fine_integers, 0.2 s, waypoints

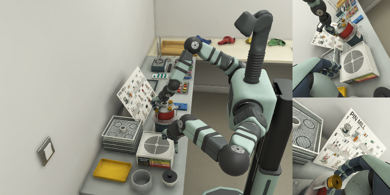R 523 -166 212, -1 -1 -100, 77 -64 0, 22, tips 12 19 105, 20 55 105, 5 53 106, -9 34 55. L 387 202 294, 0 0 -100, -50 87 0, 81, tips 13 11 103, 18 -89 104, 3 -90 105, -11 -90 102. Base. Camera 290 1048 1118, 20 -81 -55, -98 -20 -5
52269,-16595,21229,28339,13381,-246,2215,1242,1943,10459,2005,5542,10535,498,5295,10561,-882,3393,5535,38689,20159,29350,-8058,30357,13,8060,1293,1097,10311,1773,-8925,10418,295,-8989,10493,-1095,-9004,10182,0,0,0

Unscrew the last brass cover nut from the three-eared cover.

52315,-16546,21178,25701,18014,-192,466,1332,3171,10159,1908,5048,10385,498,4872,10296,-882,3393,5237,38673,20178,29356,-8058,30351,19,8060,1301,1029,10334,1765,-8962,10394,300,-9009,10490,-1090,-9023,10177,2,6,4
